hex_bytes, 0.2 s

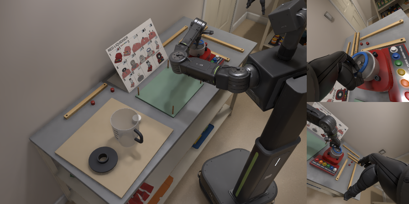R 542 765 1362, 0 100 0, -69 0 72, 81, tips 13 -10 103, 18 88 105, 3 90 105, -11 90 102, -24 88 86. L 256 1020 1405, -1 100 -9, -6 -9 -99, 0, tips 15 -29 91, 16 -45 91, 5 -38 52, -9 -36 47, -18 -35 43. Base. Camera 2051, -1 74 67, 100 1 0

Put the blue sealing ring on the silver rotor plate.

7FC7FC8008008008000008008008008008008008008008008008008008008008008067F884A800800800FF9800800800800800800800800800800800800800800800800800800
